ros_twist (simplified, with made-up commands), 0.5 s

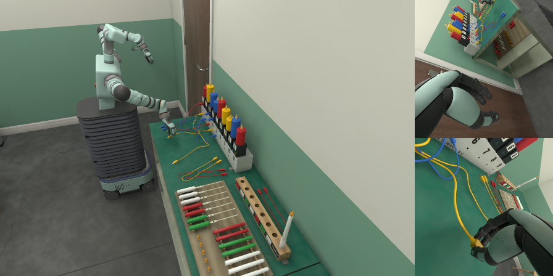R 358 -541 68, -16 -15 -98, 47 -88 7, 8, tips 12 27 104, 20 48 105, 5 48 105. L 379 331 238, 18 8 -98, -42 91 0, 21, tips 13 -23 104, 20 -56 106, 5 -57 105. Base. Camera 147 -1910 1076, 25 76 -60, 95 -32 0

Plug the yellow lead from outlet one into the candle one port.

right_twist: {linear: {x: 0.072, y: 0.032, z: 0.015}, angular: {x: 0.03, y: 0.01, z: 0.71}}
right_gripper: {position: 0.000}
right_thumb: {thumb_x: 0.002, thumb_y: 0.015, thumb_z: -0.005}
right_index: {index_x: -0.002, index_y: -0.009, index_z: -0.002}
right_middle: {middle_x: -0.001, middle_y: -0.008, middle_z: -0.002}
left_twist: {linear: {x: 0.000, y: 0.000, z: 0.000}, angular: {x: 0.00, y: 0.00, z: 0.00}}
left_gripper: {position: 0.022}
left_thumb: {thumb_x: 0.000, thumb_y: 0.000, thumb_z: 0.000}
left_index: {index_x: 0.000, index_y: 0.000, index_z: 0.000}
left_middle: {middle_x: 0.000, middle_y: 0.000, middle_z: 0.000}
cmd_vel: {linear: {x: 0.000, y: 0.000}, angular: {z: 0.000}}
